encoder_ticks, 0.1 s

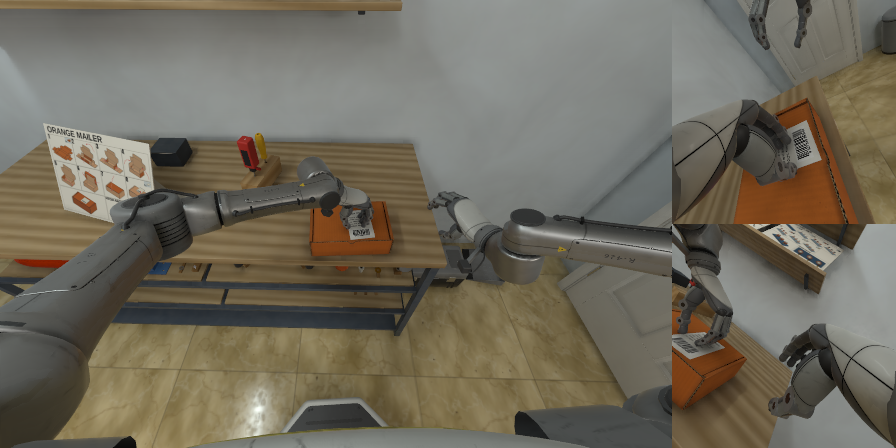R joints 34 81 -60 127 164 41 -82, 581 -306 971, 56 14 -82, 79 20 58, 60, tips 12 12 134, 25 88 135, 6 89 135, -11 89 131. L joints 63 24 -73 84 71 -45 -7, 644 -92 891, 0 -2 -100, -24 97 -2, 30, tips 15 -28 135, 24 -74 135, 7 -74 135, -12 -74 131. Torso joints 812. Base. Head -3 50. Camera 132 -5 1507, 64 -3 -77, -5 -100 0
2433,2964,1361,3498,3908,2515,1115,60,12,12,134,25,88,135,6,89,135,-11,89,131,2761,2318,1214,3001,2857,1540,1966,30,15,-28,135,24,-74,135,7,-74,135,-12,-74,131,812,0,0,2048,2015,2616

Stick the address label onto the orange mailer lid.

2392,2944,1405,3501,3898,2530,1112,60,12,12,134,25,88,135,6,89,135,-11,89,131,2761,2319,1215,3003,2860,1540,1965,30,15,-27,134,24,-74,135,7,-74,135,-12,-74,131,811,0,0,2048,2013,2616
